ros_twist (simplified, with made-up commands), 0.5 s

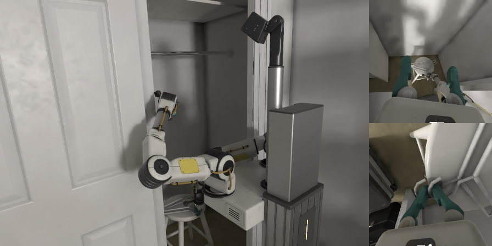R 483 -23 462, 19 0 -98, 98 0 19, 0. L 394 202 1134, 79 -38 -49, -38 -92 11, 72. Camera -565 750 1349, 81 -55 -23, -57 -82 -5

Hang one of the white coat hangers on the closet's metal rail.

right_twist: {linear: {x: 0.022, y: 0.001, z: 0.101}, angular: {x: 0.03, y: -0.07, z: 0.01}}
right_gripper: {position: 0.000}
left_twist: {linear: {x: 0.000, y: 0.000, z: 0.000}, angular: {x: 0.00, y: 0.00, z: 0.00}}
left_gripper: {position: 0.072}
